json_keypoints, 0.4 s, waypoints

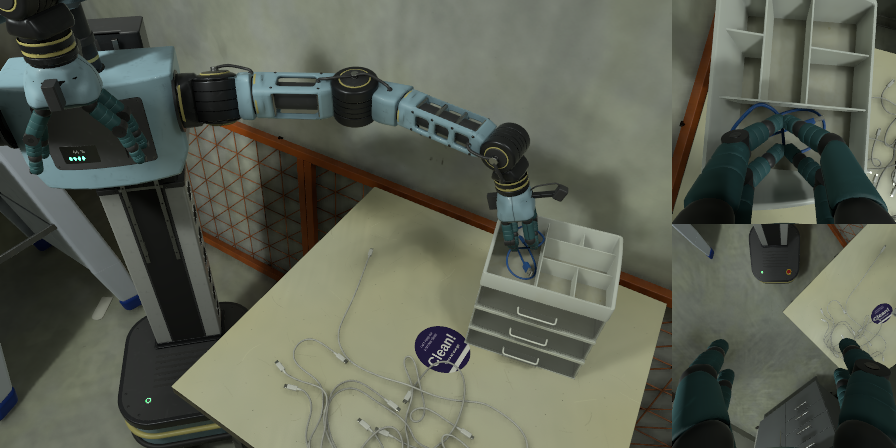R 403 77 1306, 0 0 -100, 0 100 0, 112, tips 19 -66 131, 19 66 131, -19 66 131, -19 -66 131. L 390 797 991, 18 31 -93, 87 -50 0, 0, tips 19 4 132, 19 -6 133, -19 -6 132, -19 6 133. Camera 1040 300 1698, -73 13 -67, 18 98 0
{"right": {"points": [403.6, 77.6, 1425.6, 403.2, 11.5, 1305.7, 403.3, 143.2, 1305.5], "thumb": [18.6, -65.8, 131.2], "index": [18.6, 65.7, 131.2], "middle": [-18.6, 65.7, 131.2], "ring": [-18.6, -65.7, 131.2]}, "left": {"points": [367.9, 759.2, 1102.9, 398.2, 791.8, 991.0, 380.9, 801.9, 991.0], "thumb": [18.6, 4.2, 131.8], "index": [18.6, -6.1, 133.0], "middle": [-18.6, -5.9, 132.4], "ring": [-18.6, 6.4, 132.5]}}

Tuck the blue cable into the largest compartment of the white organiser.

{"right": {"points": [403.3, 77.5, 1425.4, 403.1, 11.5, 1305.5, 403.3, 143.2, 1305.3]}, "left": {"points": [367.8, 759.1, 1096.4, 398.1, 791.3, 984.4, 381.7, 802.7, 985.0], "thumb": [18.6, -9.4, 125.1], "index": [18.6, 16.3, 121.2], "middle": [-18.6, 14.1, 121.8], "ring": [-18.6, -13.9, 121.9]}}
